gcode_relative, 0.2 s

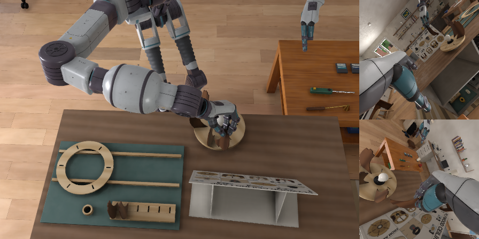R 773 -100 291, 36 6 -93, -17 99 0, 0, tips 21 48 153, 34 68 155, 10 68 154. L 501 435 235, 37 -6 -93, -70 63 -32, 83, tips 21 14 152, 22 -125 154, 8 -54 93. Base. Camera 1276 -447 1394, -48 17 -86, 40 91 -4

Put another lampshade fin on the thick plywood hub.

T1 G91 G1 X-12.8 Y39.0 Z-17.6 A0.1 B0.4 C2.9 S0.0
T2 G91 G1 X0.0 Y0.0 Z0.0 A0.0 B0.0 C0.0 S83.1
